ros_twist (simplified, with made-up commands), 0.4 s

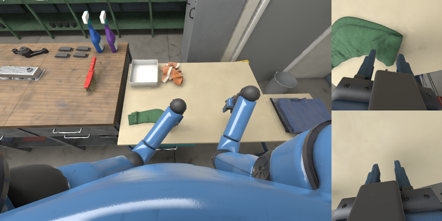R 454 -406 901, 17 -3 -99, -19 -98 0, 35. L 421 -56 856, 10 11 -99, -62 -77 -15, 50. Base. Camera 95 -4 1596, 48 -3 -88, -6 -100 0

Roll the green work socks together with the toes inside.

right_twist: {linear: {x: 0.000, y: 0.000, z: 0.000}, angular: {x: 0.00, y: 0.00, z: 0.00}}
right_gripper: {position: 0.035}
left_twist: {linear: {x: -0.019, y: -0.015, z: -0.054}, angular: {x: 0.04, y: 0.00, z: -0.12}}
left_gripper: {position: 0.047}
cmd_vel: {linear: {x: 0.000, y: 0.000}, angular: {z: 0.000}}
